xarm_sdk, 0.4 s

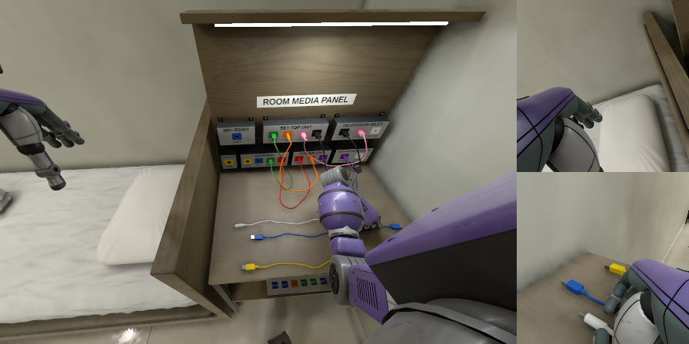R 232 -537 812, -9 -55 -83, -100 8 5, 11, tips 17 29 106, 18 65 107, 6 43 74, -10 40 65. L 468 152 1187, 0 0 -100, -100 0 0, 96, tips 15 12 123, 21 -106 124, 4 -106 125, -13 -107 122. Base. Head -27 46. Camera 131 -36 1376, 62 -31 -72, -45 -89 0
right.set_servo_cartesian([231.6, -536.6, 811.5, 176.4, -33.9, -92.9])
right.set_gripper_position(95)
right.move_thumb(17.4, 28.6, 105.7)
right.move_index(17.5, 65.1, 107.3)
right.move_middle(6.5, 43.5, 73.6)
right.move_ring(-9.8, 40.3, 65.4)
left.set_servo_cartesian([468.2, 152.4, 1187.1, -179.9, -0.1, -90.0])
left.set_gripper_position(850)
left.move_thumb(15.1, 12.0, 123.1)
left.move_index(21.1, -105.7, 124.2)
left.move_middle(4.0, -106.2, 125.3)
left.move_ring(-12.5, -106.9, 121.5)
base.move(0.0, 0.0, 0.0)
head.move(-26.8, 45.8)

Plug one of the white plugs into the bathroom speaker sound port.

right.set_servo_cartesian([227.9, -542.0, 797.2, 176.4, -33.9, -97.5])
right.set_gripper_position(112)
right.move_thumb(17.3, 27.3, 106.7)
right.move_index(17.5, 66.3, 108.3)
right.move_middle(6.4, 43.5, 74.7)
right.move_ring(-9.8, 40.2, 66.4)
left.set_servo_cartesian([468.2, 152.5, 1187.4, -179.9, -0.1, -90.0])
